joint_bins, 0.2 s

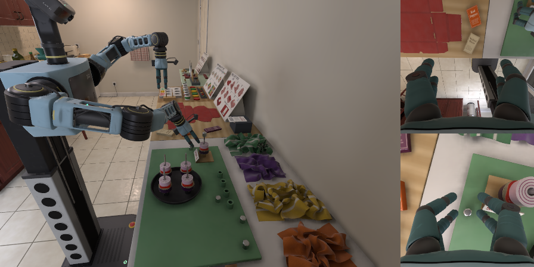R joints 77 5 -98 78 -130 65 -20, 551 75 924, 48 13 -87, 25 -97 -1, 35, tips 19 -26 131, 19 26 131, -19 26 131, -19 -26 131. L joints 143 68 -124 114 113 -98 131, 402 305 1169, 0 0 -100, 0 -100 0, 112, tips 19 66 131, 19 -66 131, -19 -66 131, -19 66 131. Torso joints 761. Base. Camera 455 -787 1444, 13 87 -48, 99 -14 2

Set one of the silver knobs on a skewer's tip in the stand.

125 127 126 124 126 125 128 43 128 134 128 128 122 127 128 122 127 128 135 128 128 128 128 128 128 128 128 255 128 128 128 128 128 128 128 128 128 128 128 128 128 128 128 128
